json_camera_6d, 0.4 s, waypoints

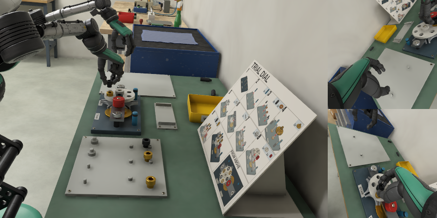R -198 -103 1195, -10 91 41, 74 -21 64, 15, tips 15 32 124, 24 62 126, 6 63 125, -10 43 56, -22 42 51. L -187 -252 1460, -8 91 40, -93 -22 31, 45, tips 15 -16 124, 24 -76 125, 6 -76 125, -10 -41 66, -21 -39 60. Base. Camera 505, 9 -91 -40
{"right": {"position": [-0.198, -0.103, 1.195], "rotation": [-0.668, -0.365, 0.649, 0.737, -0.207, 0.643], "gripper": 0.015, "thumb": [0.015, 0.032, 0.124], "index": [0.024, 0.062, 0.126], "middle": [0.006, 0.063, 0.125], "ring": [-0.010, 0.043, 0.056], "little": [-0.022, 0.042, 0.051]}, "left": {"position": [-0.187, -0.252, 1.460], "rotation": [-0.368, 0.350, -0.861, -0.926, -0.218, 0.307], "gripper": 0.045, "thumb": [0.015, -0.016, 0.124], "index": [0.024, -0.076, 0.125], "middle": [0.006, -0.076, 0.125], "ring": [-0.010, -0.041, 0.066], "little": [-0.021, -0.039, 0.060]}, "base": [0.000, 0.000, 0.000]}

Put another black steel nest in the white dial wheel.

{"right": {"position": [-0.207, -0.095, 1.221], "rotation": [-0.635, -0.374, 0.676, 0.766, -0.192, 0.614], "gripper": 0.000, "thumb": [0.018, 0.055, 0.115], "index": [0.022, 0.049, 0.121], "middle": [0.005, 0.052, 0.120], "ring": [-0.010, 0.043, 0.055], "little": [-0.022, 0.042, 0.051]}, "left": {"position": [-0.186, -0.253, 1.460], "rotation": [-0.368, 0.350, -0.862, -0.927, -0.217, 0.307], "gripper": 0.045, "thumb": [0.015, -0.016, 0.124], "index": [0.024, -0.077, 0.125], "middle": [0.006, -0.077, 0.125], "ring": [-0.010, -0.041, 0.066], "little": [-0.021, -0.039, 0.060]}, "base": [0.000, 0.000, 0.000]}
